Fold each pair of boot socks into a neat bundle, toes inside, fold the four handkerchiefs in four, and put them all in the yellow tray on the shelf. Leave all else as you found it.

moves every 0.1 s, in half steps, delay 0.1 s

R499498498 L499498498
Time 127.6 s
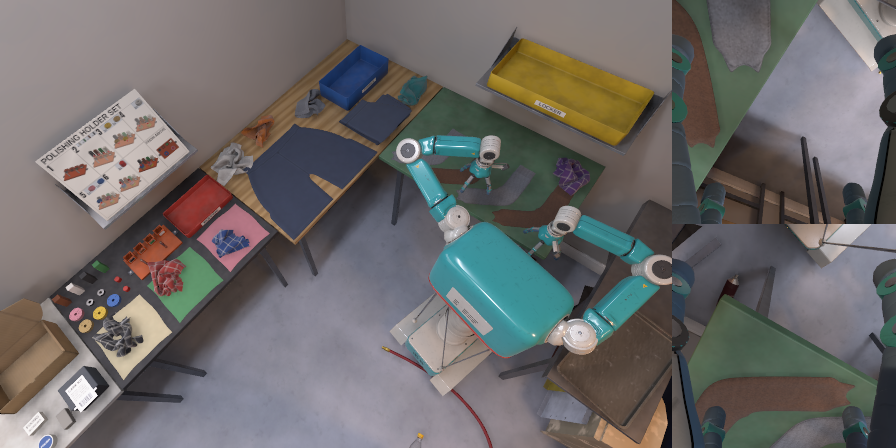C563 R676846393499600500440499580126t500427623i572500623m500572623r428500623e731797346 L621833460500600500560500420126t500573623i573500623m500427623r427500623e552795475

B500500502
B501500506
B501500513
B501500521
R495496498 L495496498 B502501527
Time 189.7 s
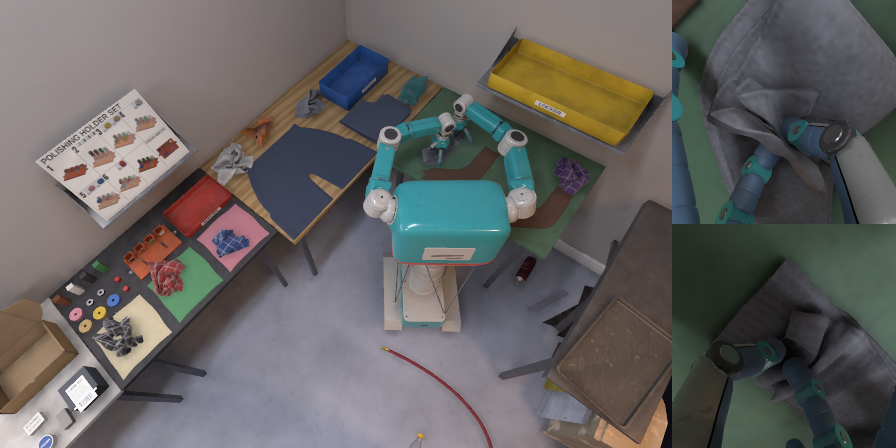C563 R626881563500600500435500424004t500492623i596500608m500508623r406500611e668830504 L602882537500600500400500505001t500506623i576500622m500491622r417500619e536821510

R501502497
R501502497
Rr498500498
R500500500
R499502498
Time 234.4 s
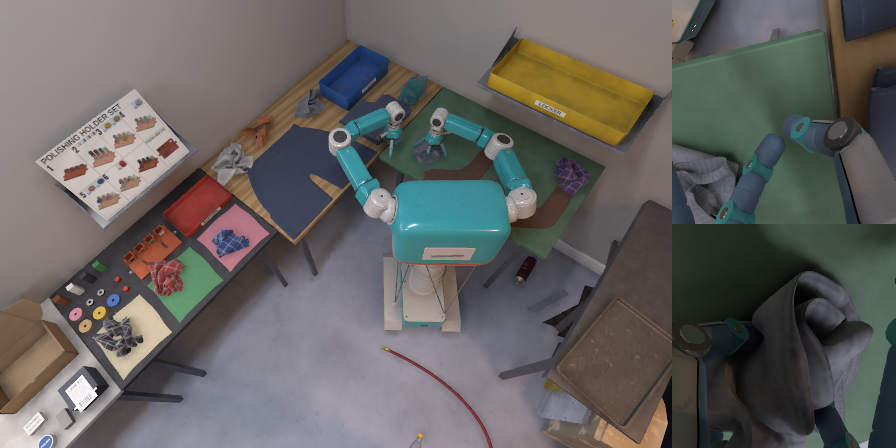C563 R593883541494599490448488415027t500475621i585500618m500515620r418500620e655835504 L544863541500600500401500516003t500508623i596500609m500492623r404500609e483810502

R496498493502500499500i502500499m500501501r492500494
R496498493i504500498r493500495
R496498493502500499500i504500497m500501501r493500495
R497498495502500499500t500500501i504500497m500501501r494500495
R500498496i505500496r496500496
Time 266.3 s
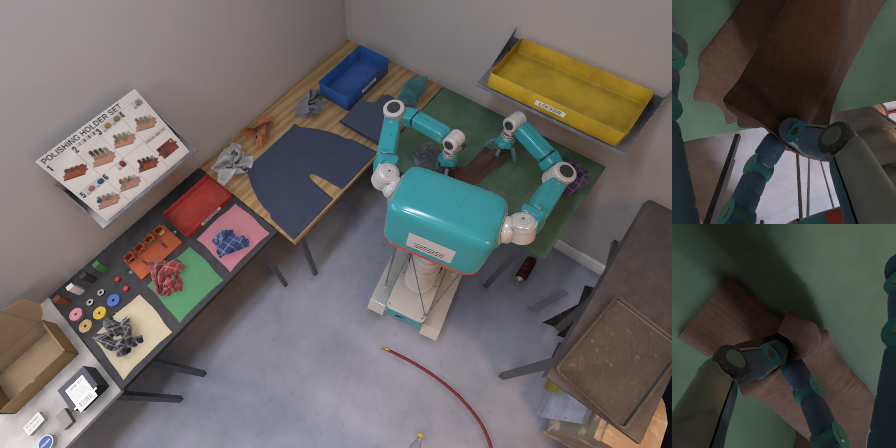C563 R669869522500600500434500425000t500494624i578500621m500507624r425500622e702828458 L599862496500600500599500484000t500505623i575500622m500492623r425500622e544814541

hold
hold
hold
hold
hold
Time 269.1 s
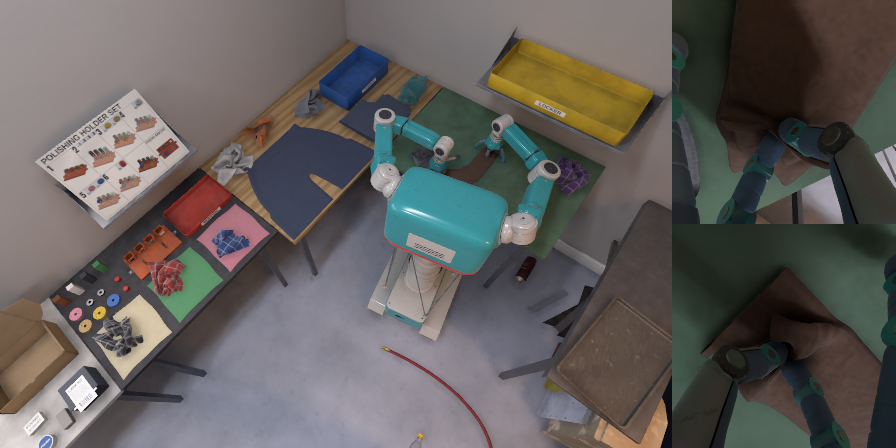C563 R664883532500600500435500424000t500494624i578500621m500507624r425500622e692834465 L594882505500600500584500445000t500505623i575500622m500492623r425500622e533827543

R501494502t500487499i516500489m500512499r485500491 L494494501t500516500i517500489m500487500r485500491
R500492500t500485500i513500490m500515500 L494496501t500517501i514500490m500483501r487500492
R502488499t500487501m500515502r490500493 L494496501t500515502i510500493m500483503
R500482500t500495501m500508502 Lt500505501i506500495m500492501
R499476498m500502501 L496498500m500498500r495500495
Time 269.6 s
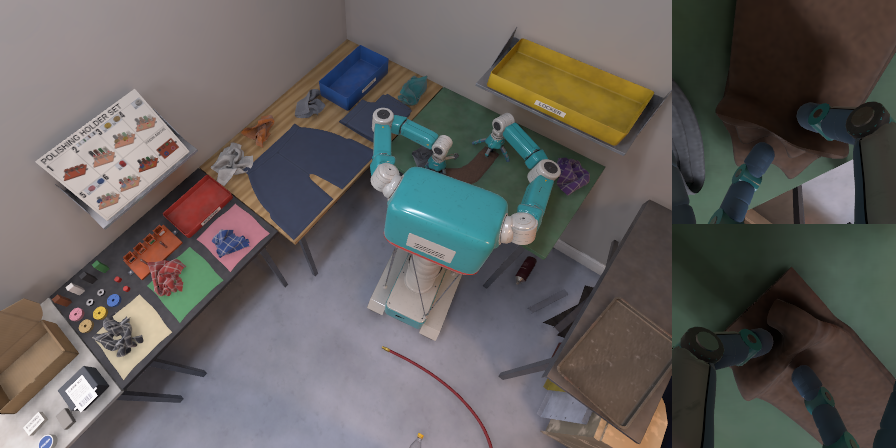C563 R664882533500600500435500424026t500480623i594500610m500519622r408500612e692833466 L592882506500600500584500445029t500522623i594500611m500479623r409500613e531827543

R499472498t500501500r498500498 L494498501t500499500
R499470498t500501500 L494498501r497500497
R499472498 Li502500498
R499478498
R499486498 L499496498i502500498
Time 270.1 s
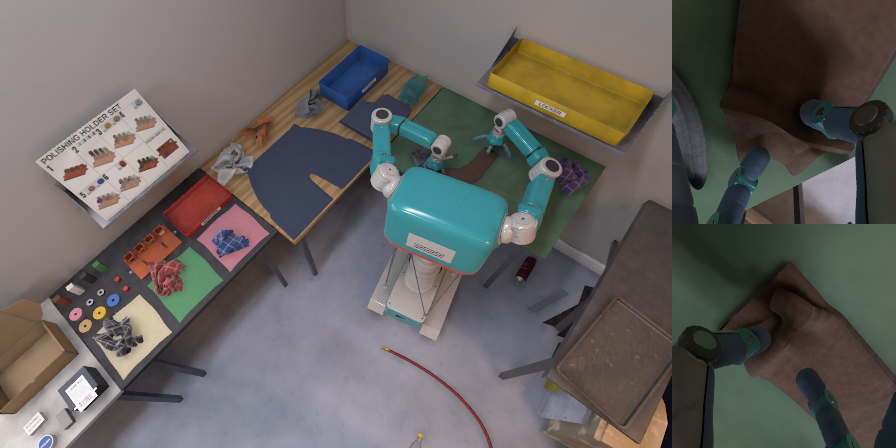C563 R664875533500600500435500424028t500479623i596500608m500521623r404500609e692830466 L591882506500600500584500445032t500523623i593500611m500477623r404500609e530827543

hold
Li502500498
hold
Li502500498
R504496494 Li504500496
R508496489e513494491
R517494480 L499498498500498500500
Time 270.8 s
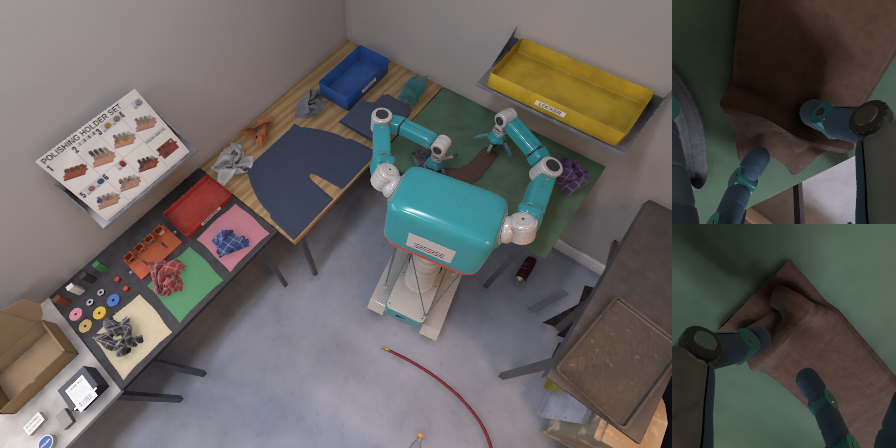C563 R664874533500600500435500424028t500479623i596500608m500521623r404500608e692830466 L591882506500600500584500445032t500523623i592500613m500477623r404500608e530827543

R524492472 L499500498500496500500
R534492461500502500500 L499500498501494497500
R541490452
R543492447 L501498497500496500500
R545496446498500501500 L501498497500494500500
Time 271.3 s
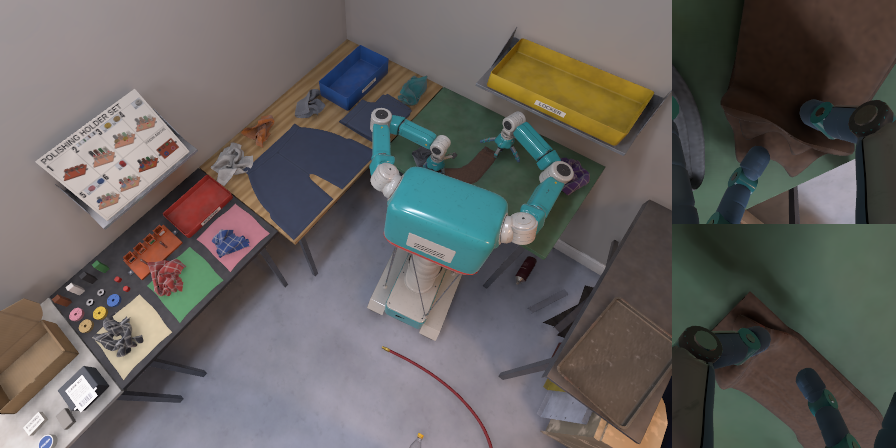C563 R672872524500600501434501425028t500479623i596500608m500521623r404500608e702829459 L591882506501600500585500448032t500523623i592500612m500477623r404500608e529827543

R545496446 L499500498
R545496446 L499500498500498500500
R543496447 L499500498
R540498451
R534498456 L500500500500498500500
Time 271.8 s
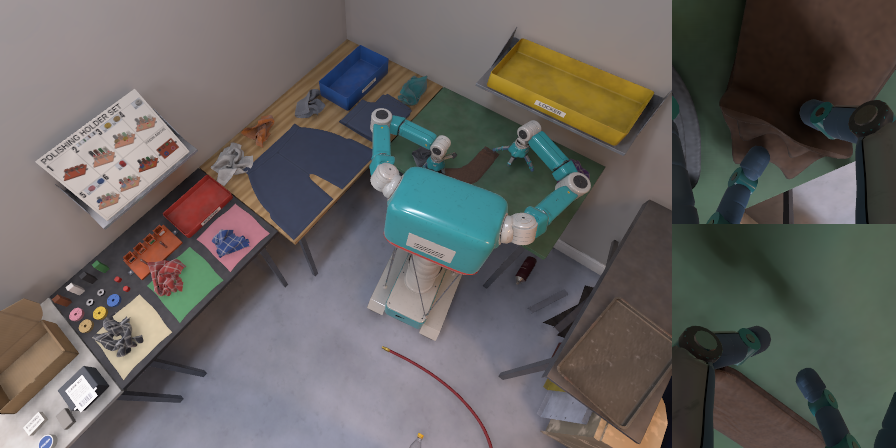C563 R683872511500600500434500425028t500479623i596500608m500521623r404500608e714830445 L591882506500600500587500451032t500523623i592500612m500477623r404500608e530827543

R527498464
R520496477
R512496485
hold
hold
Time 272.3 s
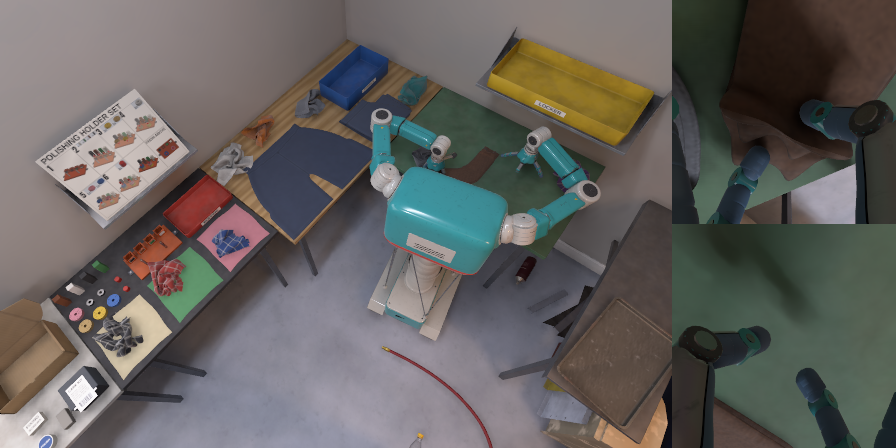C563 R691872502500600500434500425028t500479623i596500608m500521623r404500608e720830436 L592883506500600500587500452032t500523623i592500612m500477623r404500608e530828543

hold
L497500499
L499502498
L499504498
L499504498
L499506498
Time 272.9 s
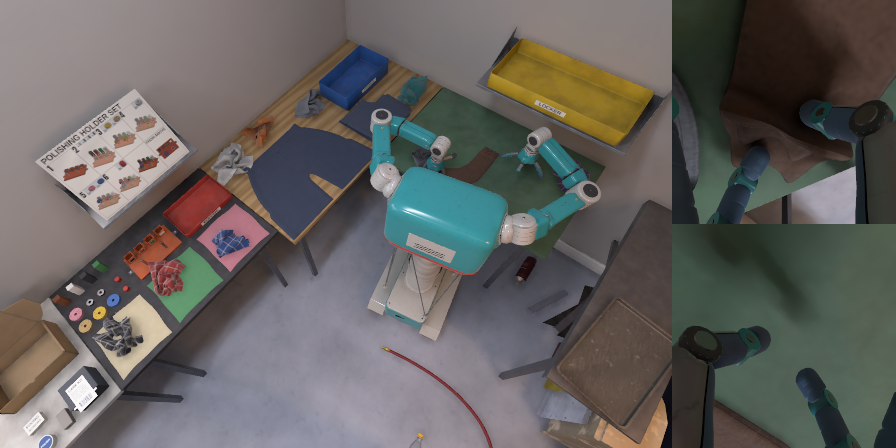C563 R691872502500600500434500425028t500479623i596500608m500521623r404500608e720830436 L591884506500600500587500451032t500522623i592500612m500477623r404500608e530828543

hold
hold
Lt500502501
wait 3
Lt500503502
Lm500500501
hold
hold
Lt500496501m500506500
L501504497
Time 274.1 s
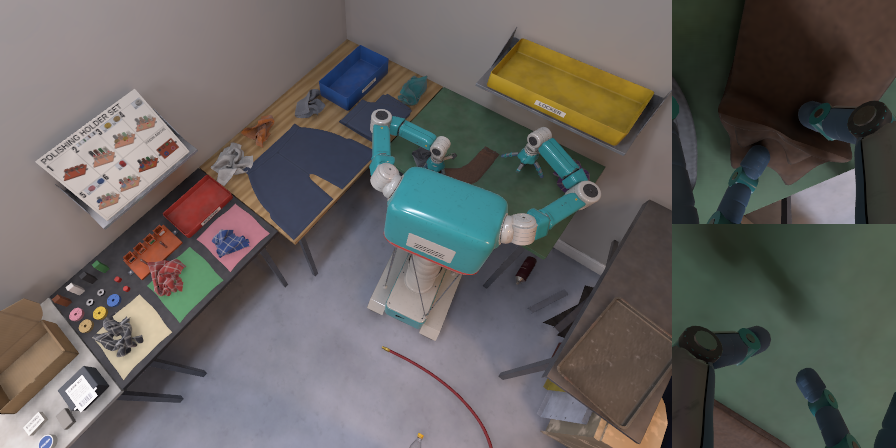C563 R691872502500600500434500425028t500479623i596500608m500521623r404500608e720830436 L592884506501600500587499451031t500522623i592500612m500477624r404500608e529828543

L504506496t500495500m500506499
L504504496t500495500m500506500
L504504496t500496500m500506499
L504504496t500496501m500505500
L503504496t500497501m500505500
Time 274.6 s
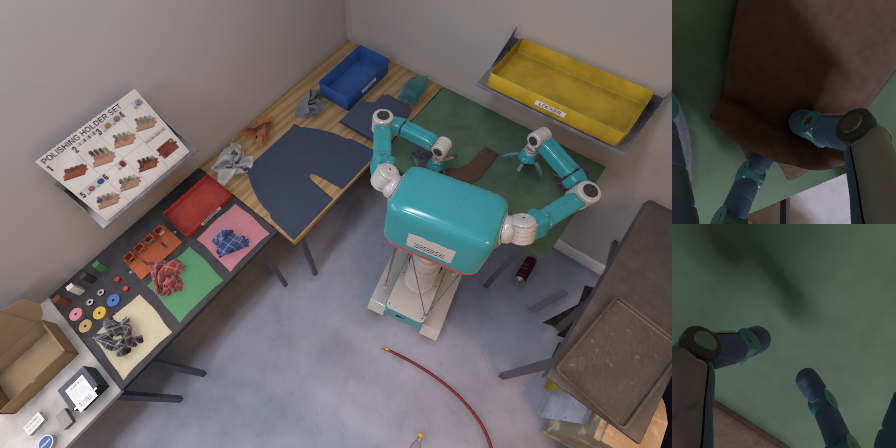C563 R691872502500600500434500425028t500479623i596500608m500521623r404500608e720830436 L593884505501600500587499452014t500513622i592500612m500485623r404500608e531829543

L503504496t500497501m500505500
L503504496t500496501m500506500
L503504496t500496500m500507499
L503504496t500496498m500509496
Lt500486491i502500498m500524485r502500502
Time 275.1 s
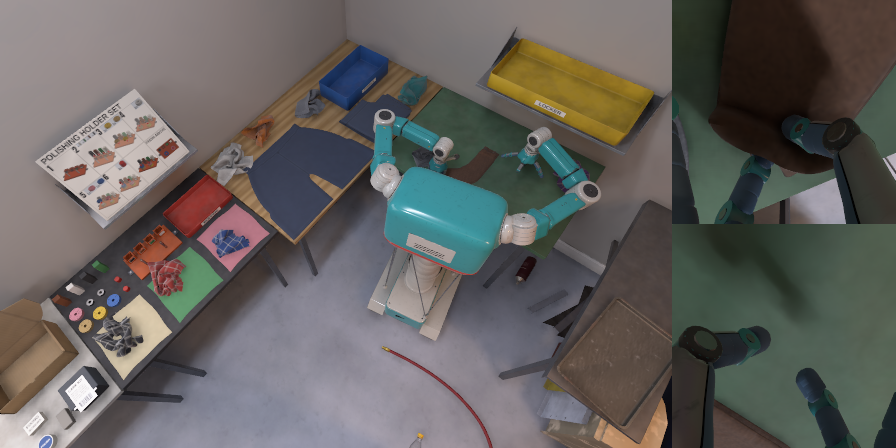C563 R691872502500600500434500425028t500479623i596500608m500521623r404500608e720830436 L594884504501600500587499451005t500508623i592500612m500489625r404500608e533829543

Lt500478484i499500501m500534473r504500503
Lt500476482i497500503m500536469r505500504
Li496500503r505500504
Li496500503r505500504
Li496500503r505500504
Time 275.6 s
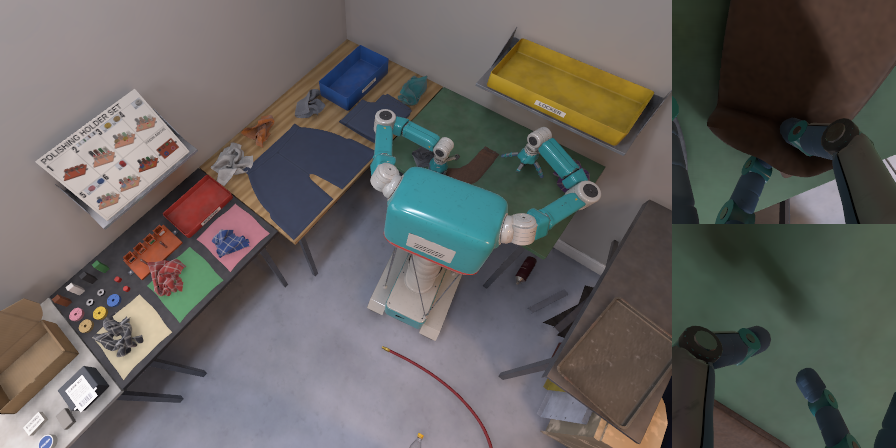C563 R691872502500600500434500425028t500479623i596500608m500521623r404500608e720830436 L595884504500600500587500452002t500506622i589500615m500491624r409500612e534829543

Lr506500504
Lr506500504
Lr506500503
Lr506500503
Lr506500503
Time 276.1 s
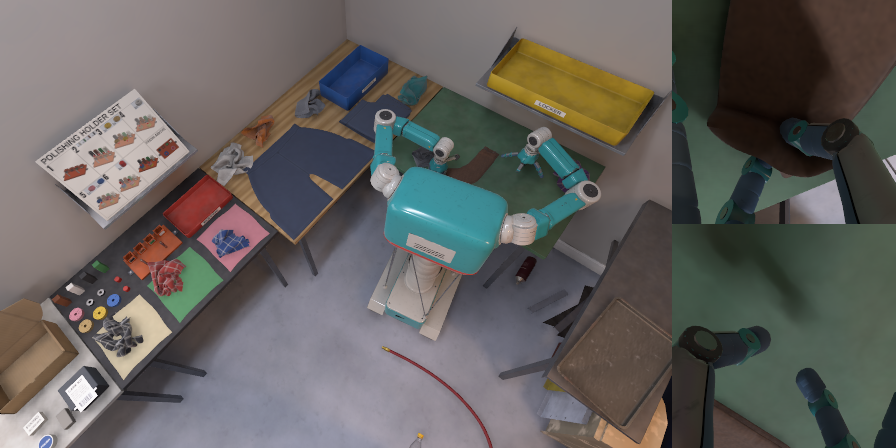C563 R691872502500600500434500425028t500479623i596500608m500521623r404500608e720830436 L595884504500600500587500451002t500506622i585500617m500491624r417500618e534829543

L499498498
Lr504500502
L502494499
L504486498
L507476496
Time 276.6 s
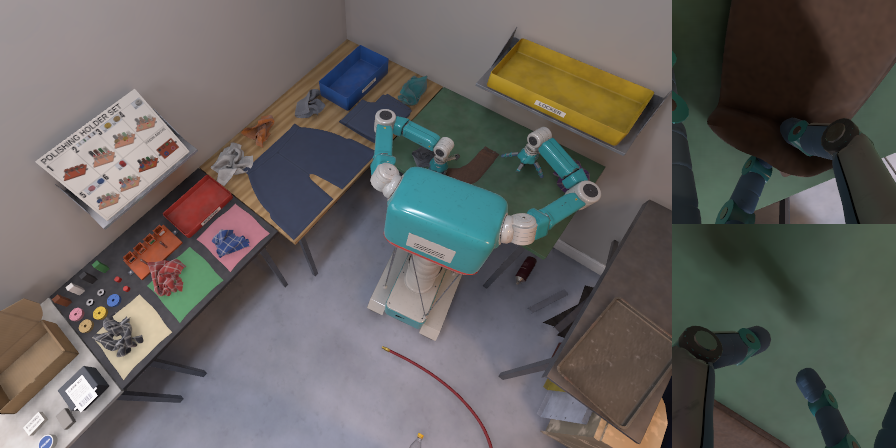C563 R691872502500600500434500425028t500479623i596500608m500521623r404500608e720830436 L595883504500600500587500452002t500506622i585500618m500491624r423500621e534828543

L511470495
L513468495
L516466496500498500500
L519468497500496500500
L522468495500494500500
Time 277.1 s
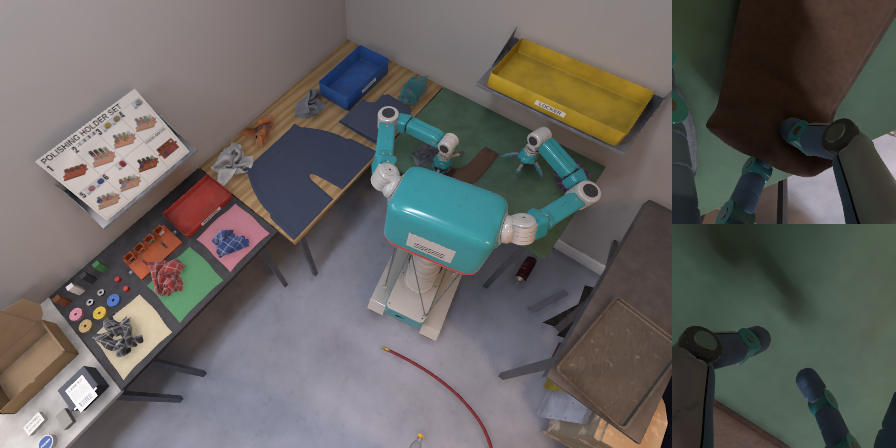C563 R691872502500600500434500425028t500479623i596500608m500521623r404500608e720830436 L598876503500600500588500452002t500506622i585500618m500491624r424500621e537824542

L525470496500494500500
L528472497500494500500
L530476496500494500500
L530480498500494500500
L530486498502492499500
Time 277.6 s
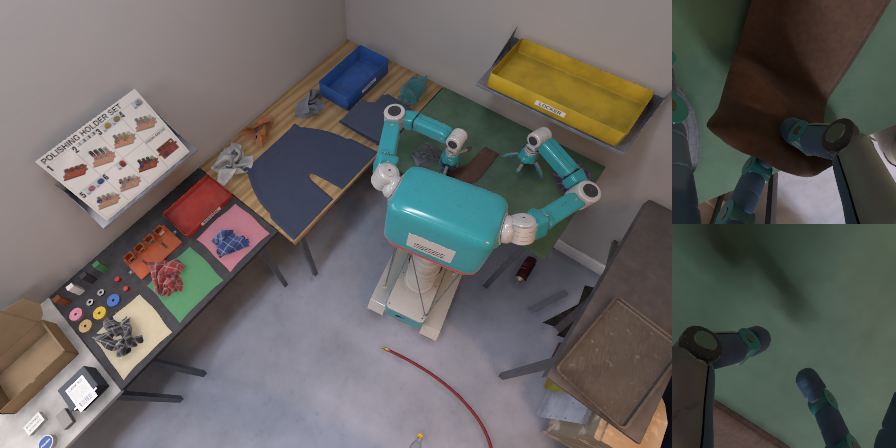C563 R691872502500600500434500425028t500479623i596500608m500521623r404500608e720830436 L605869503500600500590500457002t500506622i585500618m500491624r424500621e544820541

L531488500502490499500
L531490500500488500500
L532492502500488500500
L531494500500490500500
L527496500500490500500
